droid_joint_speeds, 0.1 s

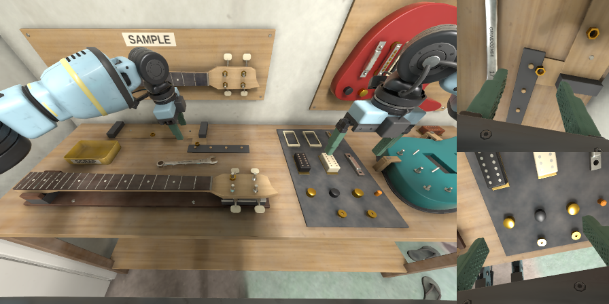R joints 130 58 -89 107 -80 99 50, 479 -309 1016, 0 0 -100, -1 -100 0, 110. L joints 120 29 -86 75 91 -85 -43, 629 163 961, 12 -13 -98, 99 3 12, 58. Torso joints 394. Base. Camera 199 1 1298, 69 0 -72, 1 -100 0

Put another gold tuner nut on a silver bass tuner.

[-0.10, 0.00, -0.05, 0.00, -0.05, -0.08, -0.01, 0.01, -0.25, -0.01, 0.07, -0.65, -0.04, 0.22, 0.72, 0.47, 0.035, 0.000, 0.000, 0.00]
